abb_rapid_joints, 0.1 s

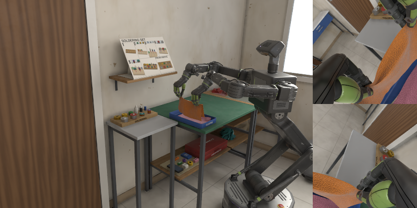R joints 101 44 -92 83 -94 61 -162, 606 -202 192, -1 0 -100, 91 41 -1, 0, tips 16 38 125, 22 51 126, 4 50 126, -13 47 122, -28 49 110. L joints 94 3 -86 87 56 -97 91, 518 -69 170, 2 1 -100, -98 -19 -2, 0, tips 15 -37 126, 20 -52 126, 4 -52 127, -13 -47 122, -28 -49 109. Torso joints 357. Base. Camera 972 1560 711, -10 -95 -31, -99 11 0
T_ROB_R: MoveAbsJ [100.5,44.0,-92.4,83.2,-93.6,60.7,-162.3], vmax, fine, tool0;
T_ROB_R: g_MoveTo 0.0;
T_ROB_R: Set_thumb [15.6,38.2,124.8];
T_ROB_R: Set_index [22.1,50.7,125.7];
T_ROB_R: Set_middle [4.0,50.0,126.3];
T_ROB_R: Set_ring [-12.6,46.5,121.8];
T_ROB_R: Set_little [-28.1,49.0,109.7];
T_ROB_L: MoveAbsJ [94.4,2.6,-85.9,86.5,55.8,-97.1,90.9], vmax, fine, tool0;
T_ROB_L: g_MoveTo 0.0;
T_ROB_L: Set_thumb [14.7,-37.2,125.9];
T_ROB_L: Set_index [19.8,-51.9,126.0];
T_ROB_L: Set_middle [3.9,-51.9,126.7];
T_ROB_L: Set_ring [-12.7,-47.3,121.7];
T_ROB_L: Set_little [-27.6,-49.3,109.2];
Set_torso [357.2];
Set_base [0.0,0.0,0.0];

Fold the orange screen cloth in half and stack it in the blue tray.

T_ROB_R: MoveAbsJ [99.1,42.3,-92.3,79.4,-93.0,59.7,-165.7], vmax, fine, tool0;
T_ROB_R: Set_thumb [16.9,57.9,117.3];
T_ROB_R: Set_index [20.2,39.6,121.0];
T_ROB_R: Set_middle [4.6,43.5,123.1];
T_ROB_R: Set_little [-27.9,49.8,109.6];
T_ROB_L: MoveAbsJ [93.1,1.6,-86.5,83.5,54.7,-95.6,90.7], vmax, fine, tool0;
T_ROB_L: Set_thumb [17.3,-61.5,117.0];
T_ROB_L: Set_index [19.5,-38.8,121.1];
T_ROB_L: Set_middle [4.7,-44.2,122.8];
T_ROB_L: Set_little [-27.7,-49.5,109.2];
Set_base [0.0,0.2,0.0];
